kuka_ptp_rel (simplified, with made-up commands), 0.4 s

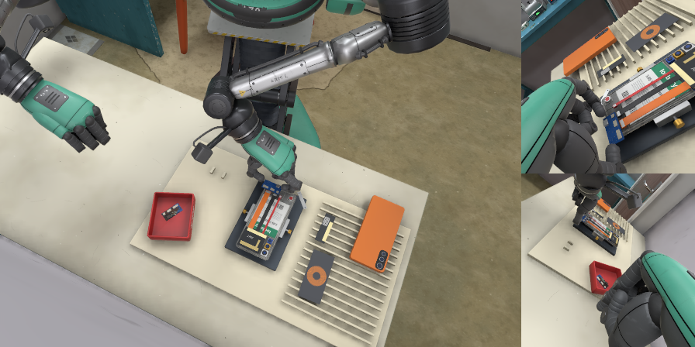R joints 88 64 -57 95 119 -74 -44, 536 -207 129, 5 19 -98, 27 94 20, 0, tips 21 44 80, 18 47 124, 6 44 74, -10 40 67, -23 39 60. L joints 129 18 -119 100 86 -101 150, 527 115 29, 11 8 -99, -27 -96 -10, 22, tips 17 -21 106, 17 -73 107, 7 -44 74, -10 -40 64, -22 -39 58. Torso joints 165. Base. Camera 836 132 720, -43 -6 -90, -18 98 2

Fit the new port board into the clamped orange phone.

R: PTP_REL {A1 0.00, A2 -0.03, A3 -0.01, A4 -0.05, A5 -0.01, A6 -0.01, A7 -0.02}
L: PTP_REL {A1 0.02, A2 0.28, A3 -0.13, A4 0.61, A5 -0.45, A6 0.38, A7 -0.22}
L: GRIP(22.3)
L: SET_ring({ring_x 0.0, ring_y 0.0, ring_z 1.6})
